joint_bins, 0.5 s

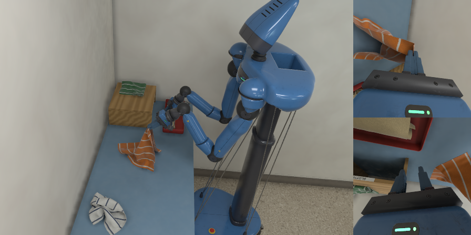R joints 6 -4 129 3 -95 -26, 481 -249 985, 50 0 -87, -30 94 -18, 34. L joints -20 12 132 -16 -94 -78, 564 102 1141, 79 1 -62, 62 0 79, 2. Torso joints 728. Base. Camera 471 1508 2245, -3 -81 -59, -100 -3 9

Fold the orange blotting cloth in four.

128 127 126 128 131 128 92 128 126 128 128 130 129 0 136 128 128 128
